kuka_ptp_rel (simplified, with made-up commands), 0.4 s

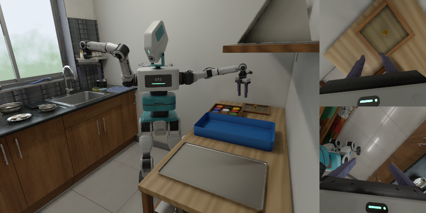R joints 136 -4 65 107 38 97 64, 138 -507 359, 0 0 -100, 0 -100 0, 128. L joints 93 140 -79 73 -101 97 -133, -92 766 133, -5 12 -99, 91 42 1, 61. Torso joints 332. Base. Camera 1562 -5 614, -95 1 -32, 2 100 -3

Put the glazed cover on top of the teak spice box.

L: PTP_REL {A1 -0.04, A2 -4.85, A3 -3.42, A4 -4.45, A5 -3.59, A6 -4.88, A7 6.12}
L: GRIP(45.2)
